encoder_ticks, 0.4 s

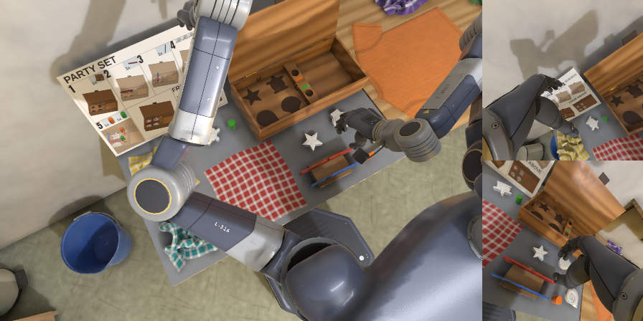R joints 32 93 -96 142 52 -98 112, 319 -103 174, 0 0 -100, 100 -3 0, 36, tips 15 21 124, 24 71 125, 6 72 125, -10 40 66, -22 39 59. L joints 29 104 -57 73 67 -98 39, 590 152 418, 0 0 -100, -100 0 0, 96, tips 15 12 123, 21 -106 124, 4 -106 125, -13 -107 122, -28 -104 102. Torso joints 554. Base. Camera 162 301 946, 29 -14 -95, -47 -88 -1
2416,3111,951,3669,2644,935,3318,36,15,21,124,24,71,125,6,72,125,-10,40,66,-22,39,59,2376,3229,1401,2877,2814,930,2491,96,15,12,123,21,-106,124,4,-106,125,-13,-107,122,-28,-104,102,554,0,0,2048

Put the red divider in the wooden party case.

2343,3015,708,3621,2424,966,3427,24,15,28,123,24,65,125,6,66,124,-10,40,66,-21,39,59,2376,3229,1404,2876,2813,928,2490,96,15,12,123,21,-106,124,4,-106,125,-13,-107,122,-28,-104,102,553,0,0,2048
